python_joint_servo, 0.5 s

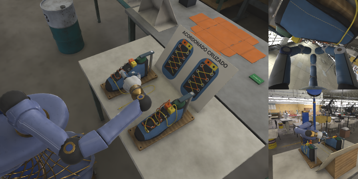R joints 71 94 95 84 -25 68 -173, 573 -34 148, 19 94 -29, -98 17 -8, 12, tips 0 -15 133, 12 7 132, -12 7 133. Torso joints 460. Base. Camera 282 -612 856, 31 53 -79, 86 -51 0
arm.servo_j([1.241, 1.646, 1.659, 1.472, -0.435, 1.195, -3.014])
arm.gripper.move(0.012)
arm.move_thumb(0.000, -0.015, 0.133)
arm.move_index(0.012, 0.007, 0.132)
arm.move_middle(-0.012, 0.007, 0.133)
torso.move(0.460)
base.move(0.000, 0.000, 0.000)

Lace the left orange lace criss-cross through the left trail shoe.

arm.servo_j([1.149, 1.687, 1.679, 1.401, -0.510, 1.250, -3.011])
arm.move_thumb(0.000, -0.014, 0.132)
torso.move(0.459)
